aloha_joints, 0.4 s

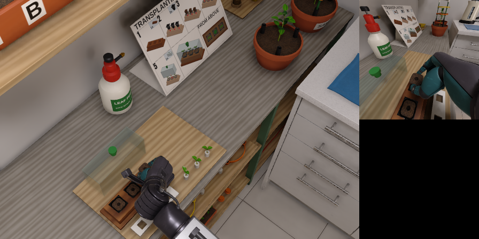R joints 8 98 149 -40 -67 106, 784 -208 115, 59 -6 -81, -10 -99 0, 14, tips 15 22 122, 15 67 123, 7 34 78, -8 30 71, -18 31 63. Torso joints 475. Base. Camera 392 208 1240, 30 -46 -84, -83 -55 0
[0.136, 1.717, 0.149, -0.691, -1.168, 1.848, 0.15, 0.015, 0.022, 0.122, 0.015, 0.067, 0.123, 0.007, 0.034, 0.078, -0.008, 0.030, 0.071, -0.018, 0.031, 0.063, 0.475, 0.000, 0.000, 0.000]

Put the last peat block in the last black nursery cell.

[0.135, 1.708, 0.150, -0.698, -1.166, 1.863, 0.01, 0.016, 0.028, 0.120, 0.016, 0.062, 0.122, 0.007, 0.034, 0.078, -0.008, 0.030, 0.070, -0.017, 0.031, 0.064, 0.475, 0.000, 0.000, 0.000]
